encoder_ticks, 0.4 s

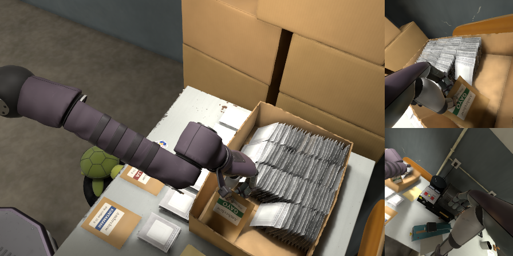R joints -41 14 1 83 139 -70 -135, 486 53 478, 0 0 -100, 100 0 0, 114, tips 15 -24 137, 21 109 141, 4 109 141, -13 110 136, -28 111 118. L joints 10 60 -9 51 -40 42 63, 787 477 94, 0 -13 -99, -59 -80 11, 0, tips 19 -32 140, 23 -51 140, 7 -43 141, -9 -34 63, -22 -33 56. Torso joints 483. Camera 924 38 951, -31 53 -79, 87 49 -1
1579,2202,2063,2987,3634,1248,514,114,15,-24,137,21,109,141,4,109,141,-13,110,136,-28,111,118,2166,2731,1943,2631,1590,2527,2761,0,19,-32,140,23,-51,140,7,-43,141,-9,-34,63,-22,-33,56,483

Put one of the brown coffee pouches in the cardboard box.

1579,2202,2063,2987,3634,1248,514,114,15,-24,137,21,109,141,4,109,141,-13,110,136,-28,111,118,2176,2771,1919,2621,1577,2491,2782,0,15,-38,138,23,-51,140,6,-39,139,-9,-34,63,-22,-33,56,483
